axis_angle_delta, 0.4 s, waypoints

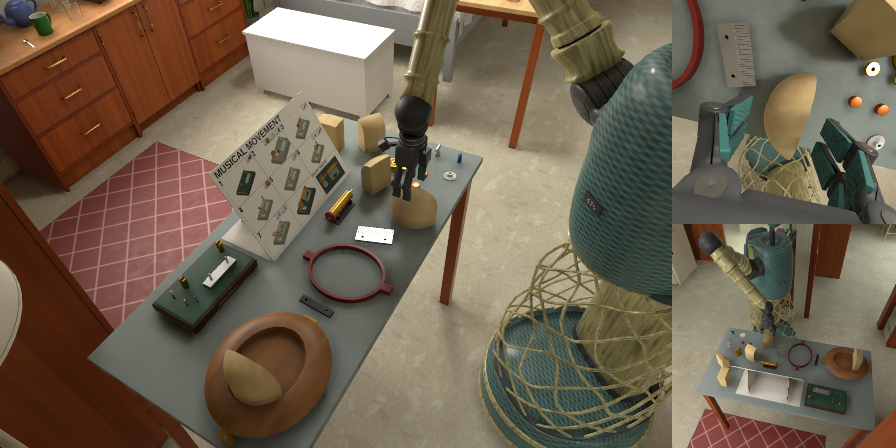R 512 -300 941, 0 -1 -100, -69 -73 1, 79. Camera 841 638 1838, -9 -68 -72, -98 20 -7

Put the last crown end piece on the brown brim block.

position: -0.4 0.5 -6.5; rotation: 0.48 -0.25 0.84 1.0
